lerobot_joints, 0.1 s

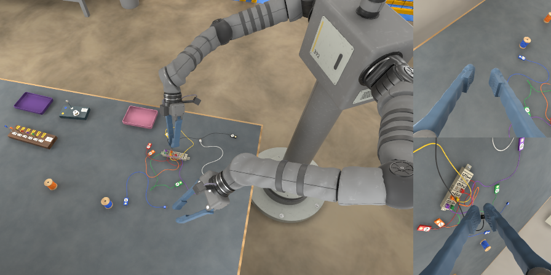R joints 68 17 -65 69 101 -77 50, 685 25 105, 21 54 -81, -30 83 48, 7. L joints 110 49 -126 97 -144 46 64, 732 319 186, 77 0 -64, 0 -100 0, 26. Camera 730 610 1016, -16 -52 -84, -95 31 -2
{"right_j1.pos": 68.0, "right_j2.pos": 17.4, "right_j3.pos": -65.0, "right_j4.pos": 68.8, "right_j5.pos": 100.6, "right_j6.pos": -77.5, "right_j7.pos": 50.5, "right_grip.pos": 5, "left_j1.pos": 109.7, "left_j2.pos": 49.4, "left_j3.pos": -126.1, "left_j4.pos": 97.3, "left_j5.pos": -144.4, "left_j6.pos": 46.1, "left_j7.pos": 63.6, "left_grip.pos": 21}

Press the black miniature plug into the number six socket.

{"right_j1.pos": 68.9, "right_j2.pos": 16.8, "right_j3.pos": -65.9, "right_j4.pos": 68.9, "right_j5.pos": 99.2, "right_j6.pos": -79.6, "right_j7.pos": 42.9, "right_grip.pos": 6, "left_j1.pos": 109.7, "left_j2.pos": 49.4, "left_j3.pos": -126.1, "left_j4.pos": 97.2, "left_j5.pos": -144.4, "left_j6.pos": 46.1, "left_j7.pos": 63.6, "left_grip.pos": 21}
